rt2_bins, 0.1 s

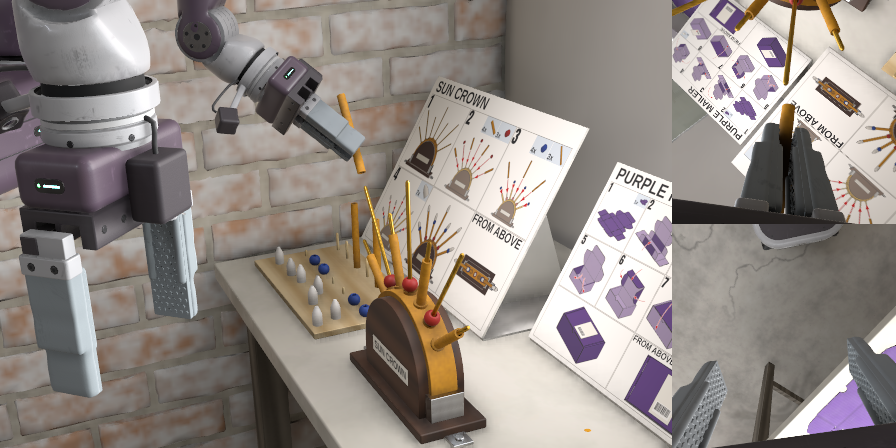R 333 -104 1074, 0 0 -100, 0 100 0, 94. L 232 509 1024, 77 12 -63, -56 60 -57, 10. Base. Camera 653 -516 1317, -37 86 -34, 92 38 -5

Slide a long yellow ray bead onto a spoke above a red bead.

0 128 128 128 128 128 128 0 129 126 126 128 127 127 233 128 128 128
